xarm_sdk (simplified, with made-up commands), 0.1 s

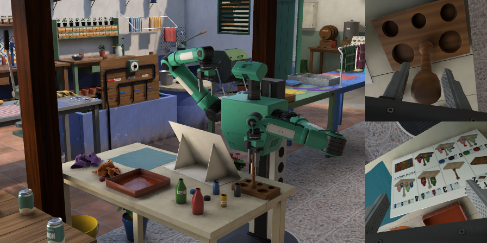R 304 -134 441, -4 0 -100, 30 96 -1, 110. L 427 265 156, -2 1 -100, 41 91 0, 46. Base. Camera 2233 1486 887, -71 -66 -24, -68 73 -1
right.set_servo_cartesian([304.4, -134.0, 441.2, -179.5, -2.4, 162.8])
right.set_gripper_position(850)
left.set_servo_cartesian([427.4, 265.4, 156.0, -179.9, -1.0, 155.9])
left.set_gripper_position(358)
base.move(0.0, 0.0, 0.0)

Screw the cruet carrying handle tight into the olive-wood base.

right.set_servo_cartesian([304.0, -134.0, 441.3, -179.6, -2.4, 162.8])
left.set_servo_cartesian([426.9, 265.9, 156.1, -180.3, -0.8, 172.9])
